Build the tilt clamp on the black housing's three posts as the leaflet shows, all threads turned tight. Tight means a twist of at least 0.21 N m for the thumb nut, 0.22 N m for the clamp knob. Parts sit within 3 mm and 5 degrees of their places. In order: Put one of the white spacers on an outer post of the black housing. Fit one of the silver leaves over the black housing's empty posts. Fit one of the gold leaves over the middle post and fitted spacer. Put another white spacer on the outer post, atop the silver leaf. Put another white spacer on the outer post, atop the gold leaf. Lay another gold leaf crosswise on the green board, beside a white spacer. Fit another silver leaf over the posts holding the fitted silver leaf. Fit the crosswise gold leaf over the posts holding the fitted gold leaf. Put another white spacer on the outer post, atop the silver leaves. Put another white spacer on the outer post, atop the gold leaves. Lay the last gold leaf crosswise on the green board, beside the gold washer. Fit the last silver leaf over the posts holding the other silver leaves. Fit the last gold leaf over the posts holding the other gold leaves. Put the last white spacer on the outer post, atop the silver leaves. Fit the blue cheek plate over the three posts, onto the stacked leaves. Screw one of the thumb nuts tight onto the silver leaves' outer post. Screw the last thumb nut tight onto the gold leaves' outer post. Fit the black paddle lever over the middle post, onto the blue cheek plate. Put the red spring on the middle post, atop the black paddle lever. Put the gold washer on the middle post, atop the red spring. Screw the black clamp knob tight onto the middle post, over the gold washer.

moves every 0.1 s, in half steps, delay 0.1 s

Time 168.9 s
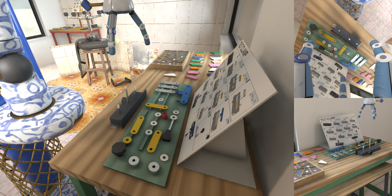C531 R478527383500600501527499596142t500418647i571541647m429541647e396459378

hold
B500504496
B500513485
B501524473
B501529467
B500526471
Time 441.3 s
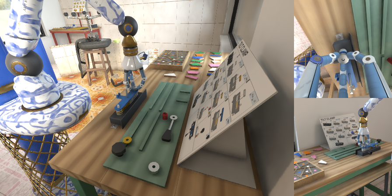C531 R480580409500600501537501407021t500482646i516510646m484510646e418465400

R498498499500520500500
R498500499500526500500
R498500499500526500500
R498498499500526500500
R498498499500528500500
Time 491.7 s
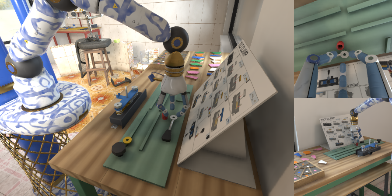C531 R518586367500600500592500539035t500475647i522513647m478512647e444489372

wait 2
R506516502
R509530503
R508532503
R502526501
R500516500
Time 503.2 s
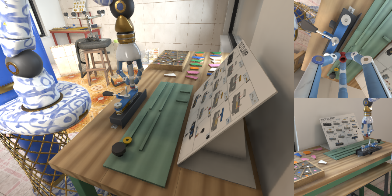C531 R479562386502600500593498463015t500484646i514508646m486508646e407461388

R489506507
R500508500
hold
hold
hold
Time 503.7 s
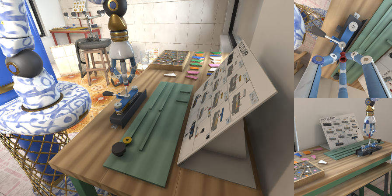C531 R475562389500600500593500463015t500484646i514508646m486508646e403460389

R500500500
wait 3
R495500507
R493500514
R494502515
R497506509
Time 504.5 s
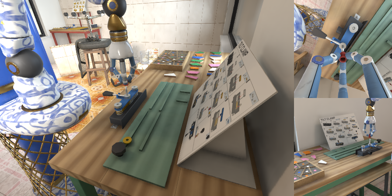C531 R474562390500600500593500463015t500484646i514508646m486508646e402459390

R496516505
R497526501i492494496m509496496
R500546500
R500560500
R500544500
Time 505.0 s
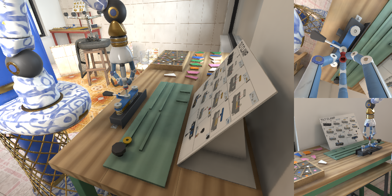C531 R473568391500600500593500463015t500484646i514507646m487508646e405460389

R500520500
hold
hold
hold
hold
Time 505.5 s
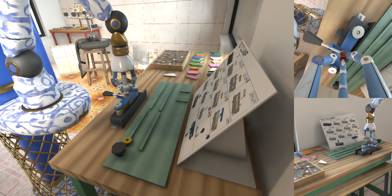C531 R473574391500600500593500463015t500484646i514507647m487508646e409461389

hold
Rt500503499i494497497m504498498
Rt500486505i509506504m489506504
Rt500466506i529518506m465520506
Rt500445503i551530502m456525504
Rt500449497i542525499m453527497
Rt500469495i532518494m468518494
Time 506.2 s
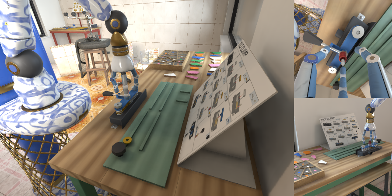C531 R473574391500600500593500463111t500434652i555532652m447531652e409461389

Rt500484495i516509494
Rt500492498i509505497m493504497
hold
Rt500497499
R500496500t500512500i495497500m504498500
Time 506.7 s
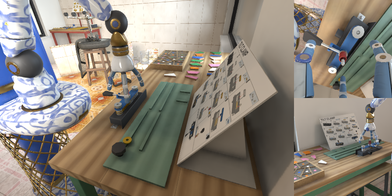C531 R473574391500600500593500463142t500417647i571541647m430541647e409461389

R500490500t500513500i490494500m509495500
R501476498m510495499
R500460496t500508499i491495499m509495499
R505456487t500506499i491495499m509495499
R510462474499498502500t500505500i491495500m510494500
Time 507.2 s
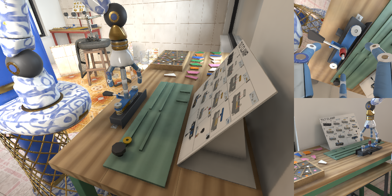C531 R474567390501600500593499463117t500433647i557533647m442534646e405460389

R517482459499496502500t500505500i490494500m511494500
R522504446500494500500t500506500i489494500m511493500
R526520435500494500500t500508500i490494500m511494500
R524528430500494500500t500508500i490494500m511494500
R522532427500494500500t500508500i490494496m510494495
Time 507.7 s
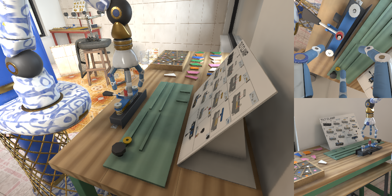C531 R479567377500600500594500467090t500442647i544525647m457525646e409462386

R518536428498494499500t500508500i489494493m510494492
R510538427498494499500t500509500i489494489m510494488
R503538429500492500500t500509499i490494489m510494490e523518460
R495540428500492500500t500511493i491495492m510494493
R488540429499494497500t500512489i493496496m503498497
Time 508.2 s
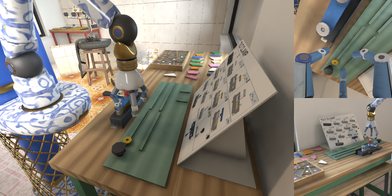C531 R482578357499600501596501473056t500455646i528516635m473516634e418467377

R482538438498494499500t500512487i498499499m503498499
R480534444500494500500t500512492i497498500m502499500
R484526456500494500500t500509496i498499500
R488518470t500504501i499499500m501500500
R492512482498498499500t500499502i493496497m507496497
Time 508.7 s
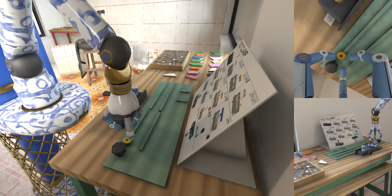C531 R478587342500600500598501479036t500473633i522513633m478513633e421471367

R495506490t500494501i499500500m501499500
Rt500501498
Rt500504498i503502501
R500500500
hold
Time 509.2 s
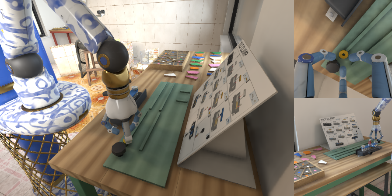C531 R477588340500600500598500479034t500473633i521512632m479512632e421471366

hold
hold
R502514501
R502530501
R502534501
R499528502
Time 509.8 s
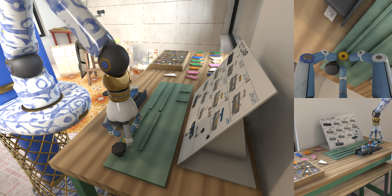C531 R477591340500600500598500479034t500474633i522513632m479512632e423473365

R499514502
R500504500
R500500500
Rt500505500i496497500m504498500
hold
R500500500500498500500t500505500m504498500
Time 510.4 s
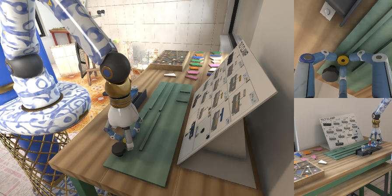C531 R477595341500600500598500479033t500475633i521512632m479512632e425474365

Rt500504500i496498500m504498500
Rt500503500i496498500m504498500
Rt500503500i496498500m504498500
Rt500500499i499499499m501499499
Rt500502498i496498497m504498497
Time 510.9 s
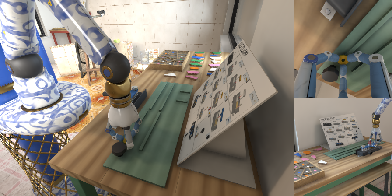C531 R477595341500600500598500480022t500481634i517509633m484510633e425474364

Rt500502497m505497496
Rt500503498i495498497
hold
hold
R499482502
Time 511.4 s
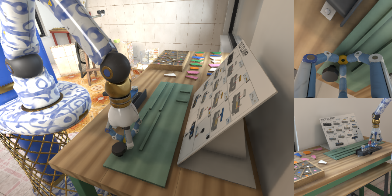C531 R477595341500600500598500480022t500480632i517509632m484509632e425474364

R499464508500502500500
R497452544500506500500
R494446581500508500500
R493442606500510500500
R492442614500512500500t500504498i495496497
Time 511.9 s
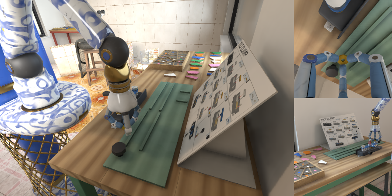C531 R476584353500600499597500475022t500480633i516510632m484509632e417466375

R491442618502514501500t500504497i494496496m506496496
R491444616502512501500t500505497m507496496
R493450606502510501500
R494460585502510501500
R496474556i493496496
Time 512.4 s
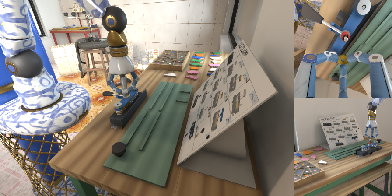C531 R474570380501600500594499466022t500480633i517509632m484509632e407461386

R499486527
R498494510500502500500t500504498i495496497m505496497
Rt500503498i496497497m504497497
R500500500502500501500
hold
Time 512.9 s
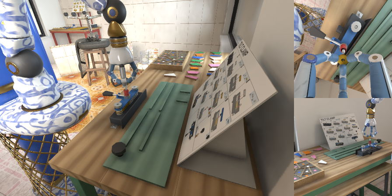C531 R473566389500600500593499462022t500480633i517509632m484509632e404460389

hold
hold
R500504506
R501508513
R501510513
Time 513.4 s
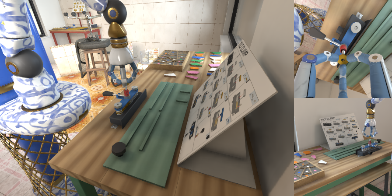C531 R474567389500600501593500462022t500480633i517509632m484509632e405460389

R499510508
R499518504
R499524502
R500522500
R500516500
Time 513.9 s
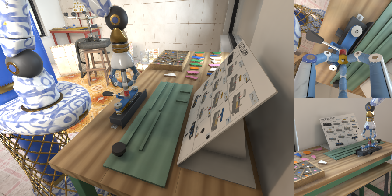C531 R474572391500600501593500462022t500480633i517509632m484509632e408461389

R500510500
R500508500
hold
hold
hold
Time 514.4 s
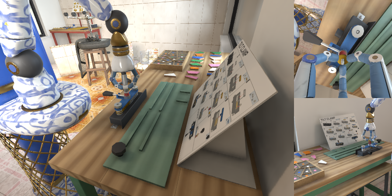C531 R474574391500600501593500462022t500480632i517509632m484509632e409461388

Ri496497498m504497498
Rt500497504i502500504m498501504
Rt500478514i520511515m480512515
Rt500459517i537522517m462522517
Rt500448511i546528511m453528511
Rt500459501i535521502m465521502
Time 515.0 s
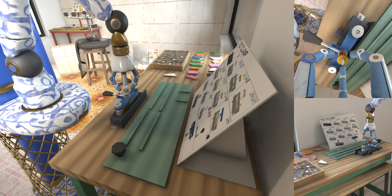C531 R474574391500600501593500462077t500452648i540522648m460522648e409461388

Rt500477497i519512498
Rt500490497i511507497m489506497
Rt500496499
Rt500497500
hold
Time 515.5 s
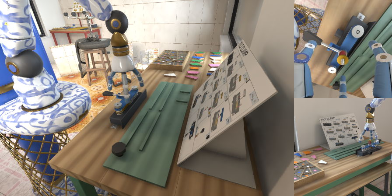C531 R474574391500600501593500462142t500419647i569540647m431540647e409461388

R500498500t500506500i497498500m502499500
R498484499t500512500i492495500m508496500
R500470496t500512499i489494500m511494500
R499464478t500509500i490494500m510495500
R499470455t500507500i490494500m509495500
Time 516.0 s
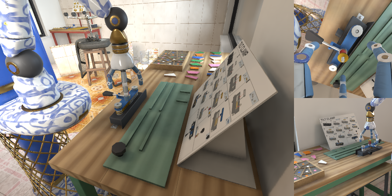C531 R473571391500600501593500463129t500428647i563536647m437537647e407461389

R499492423t500506500i490494500m510494500
R497512399t500505500i490494500m510494500
R498522389t500506500i490494500m509494500
R498524384497500501500t500507500i490494500m510494500
R498524384t500508500i490494500m510494500
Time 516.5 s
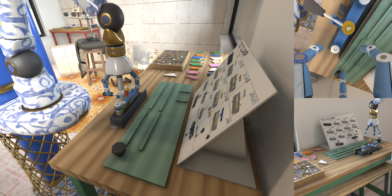C531 R473570369500600501593500463101t500437647i549528647m451528647e408461383

R498524384t500508500i490494500m510494500
R496524383t500508500i490494500m510494500
R497524388t500509500i490495500m511494500
R496526411t500508500i495498500m505498500
R499530438t500511500i496498500m505497500
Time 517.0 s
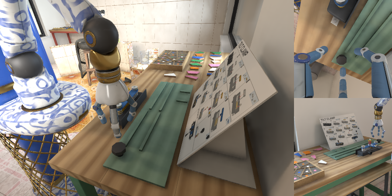C531 R473577338499600500593501463071t500450647i535520647m465520647e415467371

R499524468t500512500
R500514489t500503499i494496498m506496498
R500506500t500510497i484491495m516491495
Rt500502500i499499500m501500500
Rt500509498i494496498m507496498
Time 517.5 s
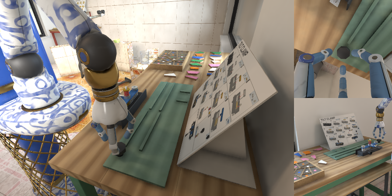C531 R472582329500600500593500463050t500462646i526515645m474515645e418470365

Rt500500501i508505502m492505502
hold
Ri507504502
hold
hold
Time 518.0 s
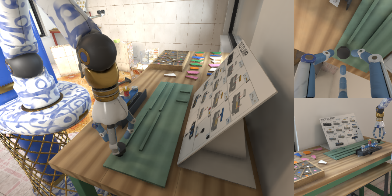C531 R472582329500600500593500463052t500466646i529517646m471517646e418470365

R500514500
R502530501
R502534501
R500528500
R500514500501500498500
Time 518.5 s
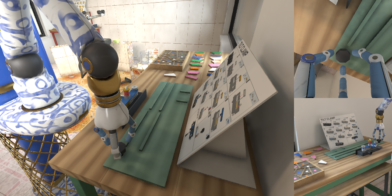C531 R473587329499600500593500463053t500466646i530517647m470517646e421472364

hold
R500500500
Rt500502500i498499500m502499500
Rt500504500i496498500m504498500
hold
Rt500504500i496498500m504498500
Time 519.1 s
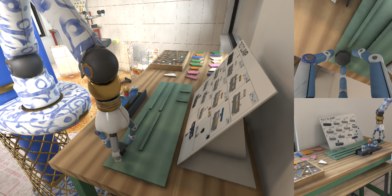C531 R473589329500600500593500463048t500468646i528516646m472516646e421473363

Rt500504500i496498500m503498500
Rt500504500i496498500m503498500
Rt500504500i496498500m503498500
Rt500500501i499499500m500499500
Rt500504499i494496498m505497498
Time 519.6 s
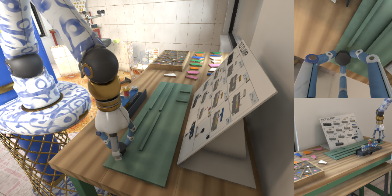C531 R473589329500600500593500463040t500472647i524514647m475514647e421473363

Rt500508497i489493496m511494496
Rt500511495i486492494m514492494
hold
Rt500510496
hold
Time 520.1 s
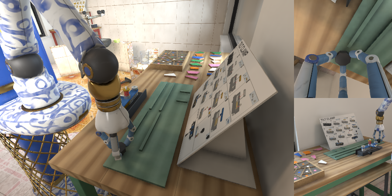C531 R473589329500600500593500463037t500473646i523513646m477514646e421473363

hold
R500486500
R500470506500496500500
R501458532500474500500
R505452562500450500500
R508450588499432502500
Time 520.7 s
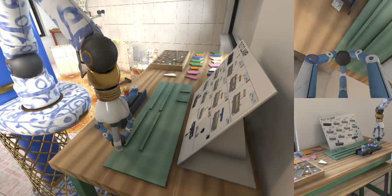C531 R473581336501600500598499481037t500473646i523513646m477514646e417468368

R510452602499420502500
R509452610502414501500
R509454610502416501500
R509452610501414503500
R509452610501414503500
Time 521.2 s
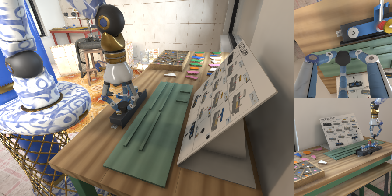C531 R475568365500600499583500556037t500473646i523513646m477514646e408462379

R509454608502416501500
R509458603502420501500
R509472584502432501500
R506490560502452501500
R503504531502476501500
